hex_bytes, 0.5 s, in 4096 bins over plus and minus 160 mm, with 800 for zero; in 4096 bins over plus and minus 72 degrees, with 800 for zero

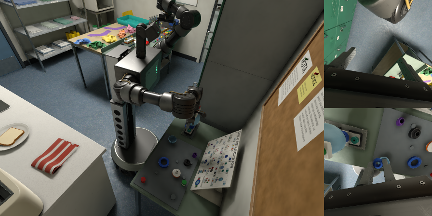R 254 858 731, 0 100 0, -3 0 -100, 24. L 68 446 1335, 0 99 16, -97 -4 24, 110. Base. Camera 1807, 6 69 72, 100 -9 0

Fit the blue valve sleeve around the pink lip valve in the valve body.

AE137158B8078056BDD04800800800800800800000800800800
